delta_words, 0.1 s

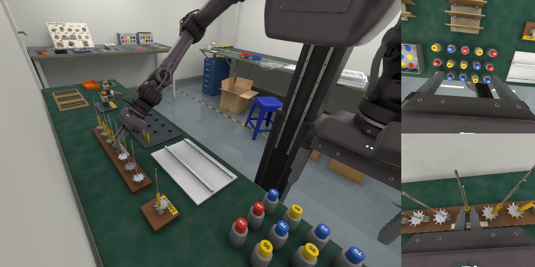R -273 390 510, -54 71 -46, -65 0 76, 8. L 210 213 168, 0 100 0, -66 0 76, 110. Base. Camera 430, 3 54 84, 100 -6 0

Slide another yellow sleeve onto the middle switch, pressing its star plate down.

R right 5 down 18 away 4 tipaway 1 tipright 1 close 1 L left 1 tipaway 0 B500500500
